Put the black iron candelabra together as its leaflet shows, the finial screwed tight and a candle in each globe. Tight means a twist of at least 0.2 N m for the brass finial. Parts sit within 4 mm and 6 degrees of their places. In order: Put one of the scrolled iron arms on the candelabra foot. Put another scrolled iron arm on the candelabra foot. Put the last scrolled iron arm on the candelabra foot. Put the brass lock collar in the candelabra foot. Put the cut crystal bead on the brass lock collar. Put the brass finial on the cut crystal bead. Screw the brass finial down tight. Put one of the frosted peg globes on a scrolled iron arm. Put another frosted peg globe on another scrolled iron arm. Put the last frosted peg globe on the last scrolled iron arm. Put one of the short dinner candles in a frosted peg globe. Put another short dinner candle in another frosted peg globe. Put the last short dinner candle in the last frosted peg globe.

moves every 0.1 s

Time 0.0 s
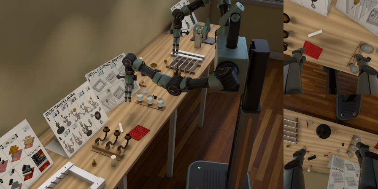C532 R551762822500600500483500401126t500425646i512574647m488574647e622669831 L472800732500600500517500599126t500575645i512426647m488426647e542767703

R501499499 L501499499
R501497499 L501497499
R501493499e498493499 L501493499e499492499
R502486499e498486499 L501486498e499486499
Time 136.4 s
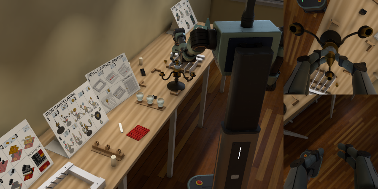C532 R674782803495594535592490538034t500474646i512526647m488525646e678771716 L556800837500600500401500514015t500517645i512486646m488483646e563744758

L500498500500559500500
L501498500500560500500
L501498500501561500500
L501498500501560500500
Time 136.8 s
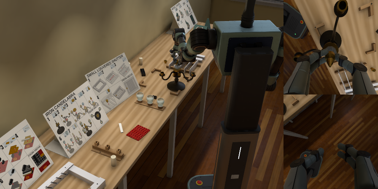C532 R675782803495594535592490538034t500474646i512526647m488525646e678771716 L556800838500600500445500584015t500517645i512486646m488483646e562744758

L501498499500548500500
L501498499500525500500
hold
hold
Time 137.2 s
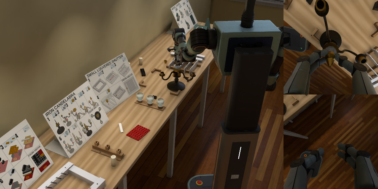C532 R674782803495594535592490538034t500474646i512526647m488525646e678771716 L556800838500600500475500597015t500517645i512486646m488483646e562744758

hold
L501498499500499500500t500487495i500509497m500511496
L501498499500497500500t500499500i500501500m500501500
L501498498500493500500t500502500i500499500m500499500
L501499498500487500500t500503500i500497500m500498500
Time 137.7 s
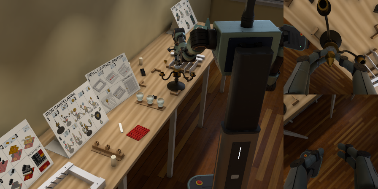C532 R675782803495594535592490538034t500474646i512526647m488525646e678771716 L556800838500600500471500596019t500519646i512485647m488482647e562744758

L500499499500470500500t500503499i500496499m500497499
L500499499500453500500t500505500i500492500m500494500
L500499499500443501500i500491500m500496500
L500499499500441500500
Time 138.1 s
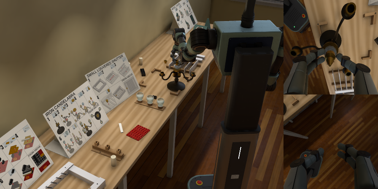C532 R675782803495594535592490538034t500474646i512526647m488525646e678771716 L556800838500600500417500556030t500524645i512477646m488477646e562744758

L500499499500442500500i500497500m500499500
L499499498500441500500i500500501
L500499498500440500500i500501500
L500499499500440500500
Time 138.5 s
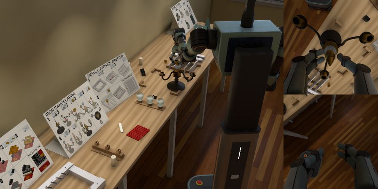C532 R675782803495594535592490538034t500474646i512526647m488525646e678771716 L556800838500600500403500476032t500525645i512475647m488476646e562744758

L500499499500442500500
L500499499500442500500
L500498498500441500500
L500498498500440500500
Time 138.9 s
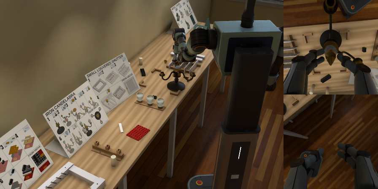C532 R675782803495594535592490538034t500474646i512526647m488525646e678771716 L556800838500600500452500412032t500525645i512476646m488476646e562744758

L500499499500440500500
L500499499500441500500
L501499499500440500500
L501498499500440500500
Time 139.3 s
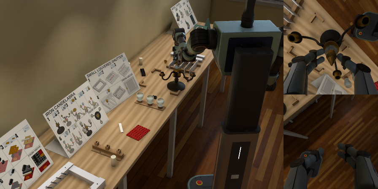C532 R675782803495594535592490538034t500474646i512526647m488525646e678771716 L556800838500600500522500403032t500525645i512476646m488476646e562744758

L500499499500440500500
L500498499500440500500
L500499498500442500500
L500499498500441500500
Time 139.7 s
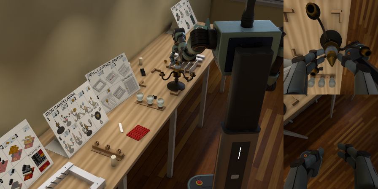C532 R675782803495594535592490538034t500474646i512526647m488525646e678771716 L556800838500600500592500461032t500525646i512476646m488476646e562743758

L500499498500441500500
L500498499500441500500
L500499499500441500500
L500499499500440501500
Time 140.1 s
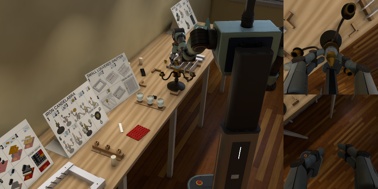C532 R675782803495594535592490538034t500474646i512526647m488525646e678771716 L556800838500600500591500542032t500525646i512476646m488476646e562743758

L501499499500441501500
L501499499500442500500
L500498499500441500500
L500498498500444500500
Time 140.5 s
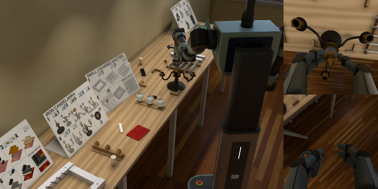C532 R675782803495594535592490538034t500474646i512526647m488525646e678771716 L556800838500600500530500595032t500525646i512476646m488476646e562743758

L500499498500464500500
L500499498500486500500
L500499499
hold
Lt500496500i500504500m500504500
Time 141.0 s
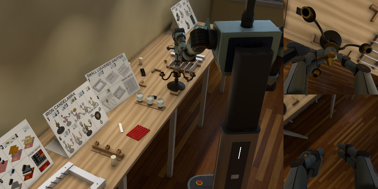C532 R675782803495594535592490538034t500474646i512526647m488525646e678771716 L556800838500600500509500600032t500525646i512476646m488476646e562743758

Lt500495500i500505500m500505500
Lt500495500
Lt500495500i500505500m500505500
Lt500495500i500505500m500505500
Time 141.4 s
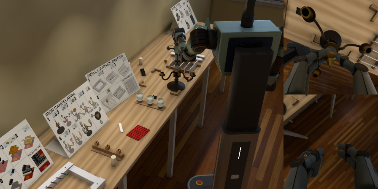C532 R675782803495594535592490538034t500474646i512526647m488525646e678771716 L556800838500600500509500600022t500520646i512481646m488481646e562743758

Lt500500499i500505500
Lt500501500i500505500m500499500
Lt500494498i500503499m500504499
Lt500483494i500509496m500511496
Lt500478492i500511495m500515495
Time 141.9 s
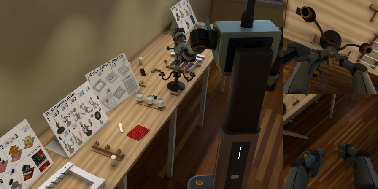C532 R675782803495594535592490538034t500474646i512526647m488525646e678771716 L556800838500600500509500600017t500518645i512486646m488483647e562743758

L500499498500504500500t500480492
L500498498500523500500i500511496m500515494
L500498498500545500500t500482492
L500498498501557500500t500480491i500512495m500517493
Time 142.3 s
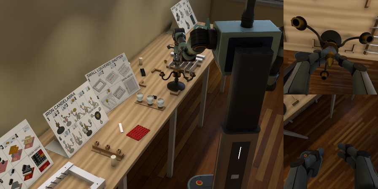C532 R675782804495594535592490538034t500474646i512526647m488525646e678771716 L556800838500600499548500588016t500517645i512486646m488483646e562743759

L500498498501561500500t500477489i500514494m500518492
L500498498500561500500t500475487i500516493m500520491
L499498498500561501500m500520492
L499498498501560501500
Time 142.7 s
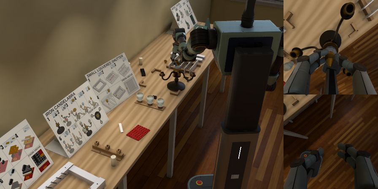C532 R675782803495594535592490538034t500474646i512526647m488525646e678771716 L557801838500600500595500532015t500517645i512487646m488484646e563743758

L499498498501561500500t500475488
L498498499500560500500
L498498499500562500500
L498498499500562500500
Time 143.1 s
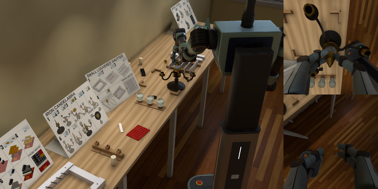C532 R675782803495594535592490538034t500474646i512526647m488525646e678771716 L557801838500600500581500441015t500517645i512487646m488484646e563744758

L498498500501560500500
L498498500501561500500
L498498500501561500500
L499498500500561500500
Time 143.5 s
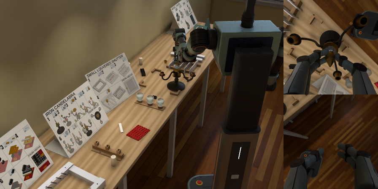C532 R675782803495594535592490538034t500474646i512526647m488525646e678771716 L557801837500600500509500400014t500517645i512486646m488485646e563744758

L499498500501560500500
L499498500501561500500
L500498500501560500500
L500498500500553501500m500517493
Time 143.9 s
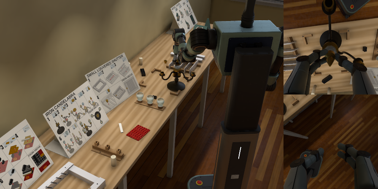C532 R674782803495594535592490538034t500474646i512526647m488525646e678771716 L556801837500600500432500426015t500517645i512485646m488486646e562744758

L501498500500545501500
L502499499500537500500i500519492m500516493
L501499499500531500500
L501499499500527500500
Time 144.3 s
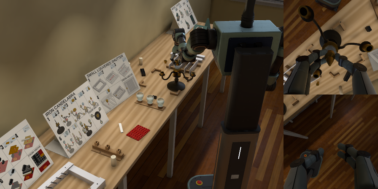C532 R674782803495594535592490538034t500474646i512526647m488525646e678771716 L556801838500600500406500466015t500517645i512483646m488486646e562744758

L502499499500525500500
L502499497500521500500i500522491m500514494
L502498496500516500500
L502498495500510500500m500510495
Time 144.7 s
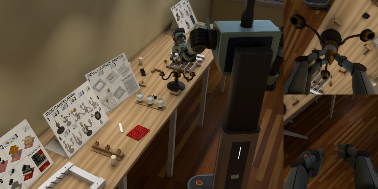C532 R675782804495594535592490538034t500474646i512526647m488525646e678771716 L556801839500600501400500492013t500516645i512482646m488490645e562744758

hold
hold
L501498495499499500500t500482492i500518494m500507497
L501498495499497500500t500494498i500506498m500502499
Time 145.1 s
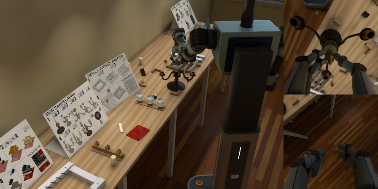C532 R674782804495594535592490538034t500474646i512526647m488525646e678771716 L556801839500600501400500493013t500516645i512482646m488490645e562744758

L502499495500494500500t500501500i500499500m500499500
L502499495500487500500t500502500i500498500m500498500
L501499495500469500500t500503500i500497500m500497500
L501499496499454500500t500503500i500496500m500496500
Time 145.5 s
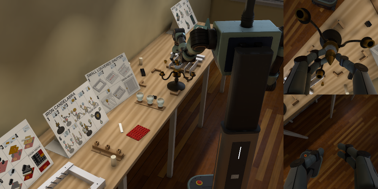C532 R674782803495594535592490538034t500474646i512526647m488525646e678771716 L556800838500600501407500463021t500521646i512480647m488486646e563744758

L501499497499465500500t500506499i500495500m500490500
L501499498500485500500i500497500m500489500
Lt500503500m500489501
Lm500496501
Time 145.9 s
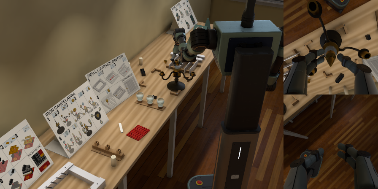C532 R675782803495594535592490538034t500474646i512526647m488525646e678771716 L556801838500600500417500444033t500525645i512476647m488475646e563744758

Lt500497501i500505500m500503501
Lt500495500
Lt500495500i500505500m500505500
Lt500494500i500505500m500506500
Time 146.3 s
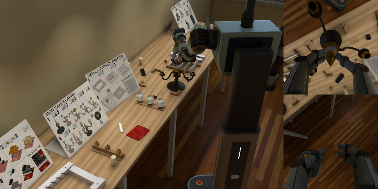C532 R675782803495594535592490538034t500474646i512526647m488525646e678771716 L556801838500600500417500444024t500521646i512481647m488479647e563744758

Lt500495500i500505500m500506500
Lt500500499i500505500m500506500
Lt500501500i500501500m500506500
Lm500506499
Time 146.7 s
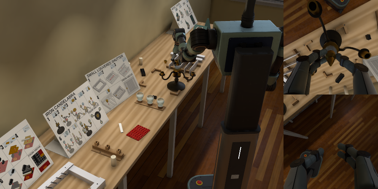C532 R675782803495594535592490538034t500474646i512526647m488525646e678771716 L556801838500600500417500444020t500521646i512483647m488484647e563744758

Lt500494498i500505498m500503498
Lt500484494i500512496m500509496
Lt500479491i500515494m500512494
L500498499500504500500t500481492m500512495
L500498499500508500500m500512495
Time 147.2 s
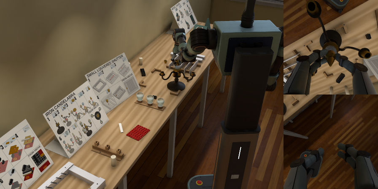C532 R675782803495594535592490538034t500474646i512526647m488525646e678771716 L556801838500600500416500446016t500518645i512485647m488486646e563744758

L501498499500510500500
L501498499500511500500t500480491i500516493m500514494
L500498499500511500500t500478490i500518493m500516494
L500498499500510500500t500476488i500520491m500517492
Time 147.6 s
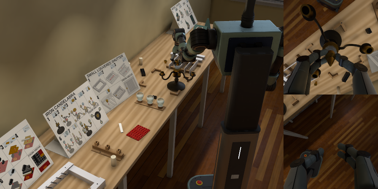C532 R675782803495594535592490538034t500474646i512526647m488525646e678771716 L556801838500600500409500459015t500518645i512485646m488487646e563744758

L500498499501507500500i500520492
hold
Lm500517493
hold
hold
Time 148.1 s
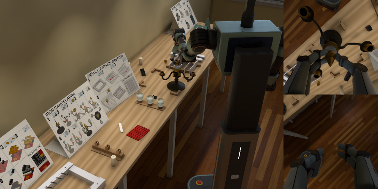C532 R675782803495594535592490538034t500474646i512526647m488525646e678771716 L556801838500600501407500463015t500518645i512485646m488487646e562744758

L501498499500505500500
L501498499500509500500
L500498498500511501500
L500498498500511501500
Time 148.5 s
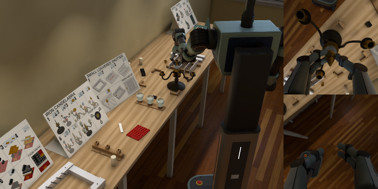C532 R675782803495594535592490538034t500474646i512526647m488525646e678771716 L556801838500600501404500473015t500518645i512485647m488487646e562744758

L501498498499511500500
L500498498499511500500
L500498498500510500500
L500498498500510501500
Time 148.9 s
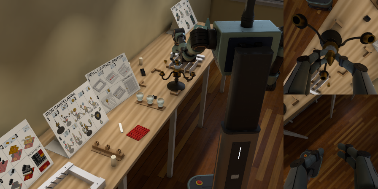C532 R675782804495594535592490538034t500474646i512526647m488525646e678771716 L556801838500600501401500487015t500518645i512485647m488487646e562744758

hold
hold
L501499498500501500500
hold
L500499498500502500500
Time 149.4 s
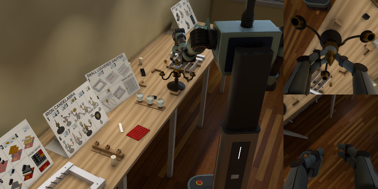C532 R675782803495594535592490538034t500474646i512526647m488525646e678771716 L556801838500600501401500490015t500518645i512484647m488487646e562744758

L500499498500506500500
L500499498500509500500
L500499498499511501500
L500499498499512501500i500521490m500516493
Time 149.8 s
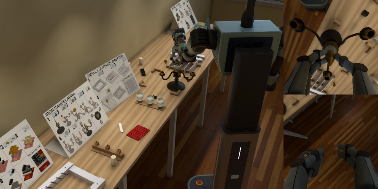C532 R675782803495594535592490538034t500474646i512526647m488525646e678771716 L556801838501600501400501497015t500518645i512484647m488487646e562744758

hold
L500499497500504500500
hold
hold
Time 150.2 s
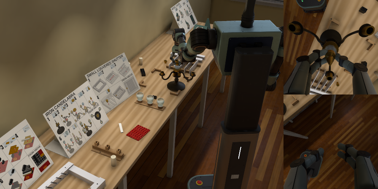C532 R675782804495594535592490538034t500474646i512526647m488525646e678771716 L556801838500600501400500506015t500518645i512484647m488487646e562744758

L500499497499505501500
L500499497499510501500
L500499497500512500500
L500499496500512500500
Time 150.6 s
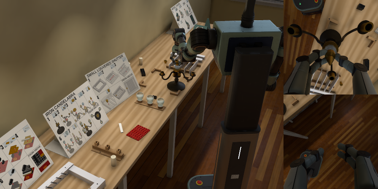C532 R675782804495594535592490538034t500474646i512526647m488525646e678771716 L556801838500600501401500515015t500518645i512483647m488488646e562744758

Li500523489m500514494
hold
L500498495499501500500
hold
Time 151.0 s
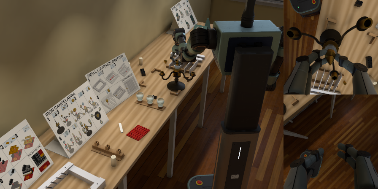C532 R675782804495594535592490538034t500474646i512526647m488525646e678771716 L556801839500600501402500522014t500517644i512483647m488489645e562744758

hold
Lt500482492i500518493m500509496
Lt500494498i500506498m500503499
Lt500501500i500499500m500499500
Lt500502500i500498500m500498500
Lt500503500i500497500m500497500
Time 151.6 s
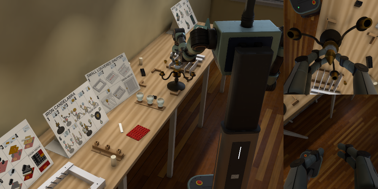C532 R675782804495594535592490538034t500474646i512526647m488525646e678771716 L556800838500600500403500522019t500520645i512481647m488487646e562744758

L499499496t500503500i500496500m500496500
Lt500508500i500493500m500487500
Lt500509500m500486500
Lt500505501m500487500
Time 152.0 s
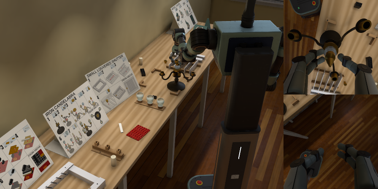C532 R675782803495594535592490538034t500474646i512526647m488525646e678771716 L556801837500600500403500522036t500528645i512475647m488475646e562744758

Lt500501500m500496500
L501497500501500501500
L501487499504500501500m500503500
L501476497508499501500t500499500
